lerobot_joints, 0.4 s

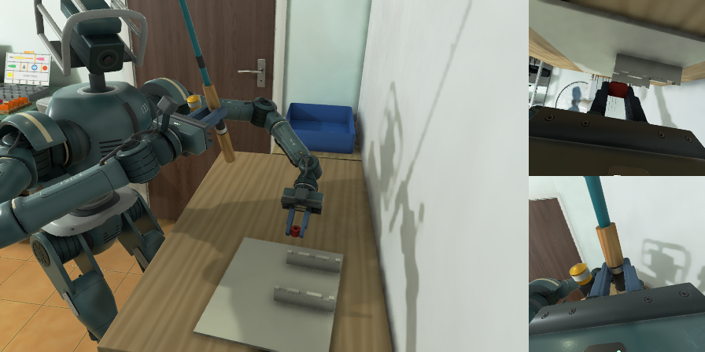R joints 82 53 -67 114 -4 25 -73, 424 -26 445, 8 97 22, 100 -7 -5, 21. L joints 78 54 -97 86 -36 41 -79, 540 157 85, 21 -82 -53, 97 25 1, 27. Torso joints 331. Base. Camera 932 -688 699, -45 78 -44, 86 51 3
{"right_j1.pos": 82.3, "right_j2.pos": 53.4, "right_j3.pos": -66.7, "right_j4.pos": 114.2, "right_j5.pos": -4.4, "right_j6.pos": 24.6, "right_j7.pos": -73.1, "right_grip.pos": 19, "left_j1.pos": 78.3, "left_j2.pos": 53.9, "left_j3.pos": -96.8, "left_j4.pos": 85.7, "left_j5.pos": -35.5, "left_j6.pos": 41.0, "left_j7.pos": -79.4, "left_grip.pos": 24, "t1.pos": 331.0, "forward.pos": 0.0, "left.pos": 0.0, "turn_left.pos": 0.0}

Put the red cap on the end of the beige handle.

{"right_j1.pos": 82.4, "right_j2.pos": 53.4, "right_j3.pos": -66.6, "right_j4.pos": 114.2, "right_j5.pos": -4.3, "right_j6.pos": 24.5, "right_j7.pos": -73.0, "right_grip.pos": 0, "left_j1.pos": 93.9, "left_j2.pos": 49.5, "left_j3.pos": -104.2, "left_j4.pos": 92.7, "left_j5.pos": -41.7, "left_j6.pos": 48.0, "left_j7.pos": -65.8, "left_grip.pos": 15, "t1.pos": 330.4, "forward.pos": -0.2, "left.pos": -0.1, "turn_left.pos": 0.0}
